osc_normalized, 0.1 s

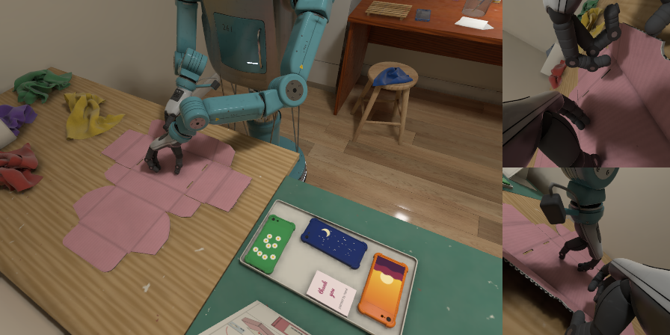R 485 -33 48, 20 -1 -98, 98 -6 20, 25, tips 20 19 106, 16 74 108, 6 44 74. L 608 12 17, 26 4 -96, -36 93 -5, 48, tips 7 -16 123, 19 -79 125, 4 -79 125. Base. Camera 960 566 664, -54 -38 -75, -51 86 -6

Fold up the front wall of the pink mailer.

[0.003, 0.002, 0.003, 0.000, 0.000, 0.000, 0.53, 0.000, 0.000, 0.000, 0.000, 0.000, 0.000, 0.000, 0.000, 0.000, 0.000, 0.000, 0.000, 0.000, 0.000, 0.000, -0.01, 0.000, 0.000, 0.000, 0.000, 0.000, 0.000, 0.000, 0.000, 0.000, 0.000, 0.000, 0.000]
